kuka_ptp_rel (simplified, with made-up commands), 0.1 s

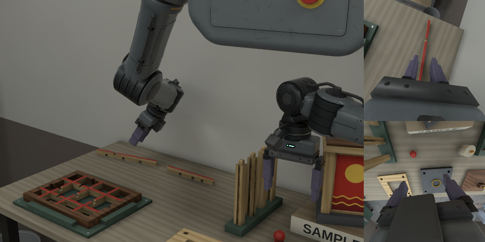R joints -5 19 -73 122 2 -103 72, 121 16 178, 0 0 -100, 0 -100 0, 94. L joints 7 27 1 63 20 -70 -109, 417 634 82, -4 56 -83, 100 7 0, 32. Torso joints 625. Base. Camera -860 -285 660, 82 48 -31, 51 -86 0

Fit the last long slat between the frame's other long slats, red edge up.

L: PTP_REL {A1 1.53, A2 -0.17, A3 0.16, A4 -3.77, A5 -1.05, A6 2.49, A7 0.47}
